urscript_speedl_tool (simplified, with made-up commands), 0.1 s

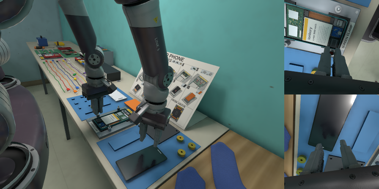R 52 358 380, 0 100 0, -90 0 45, 38. L -158 360 534, -1 100 1, -73 0 -68, 11. Base. Camera 421, 3 46 89, 100 -8 0

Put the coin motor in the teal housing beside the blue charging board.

right: speedl(in_tool([0.000, 0.000, 0.000, 0.00, 0.00, 0.00]), a=5)
right: rq_move(151)
left: speedl(in_tool([0.167, 0.020, 0.046, -0.04, 0.06, 0.21]), a=5)
left: rq_move(232)
set_base([0.000, 0.000, 0.00])
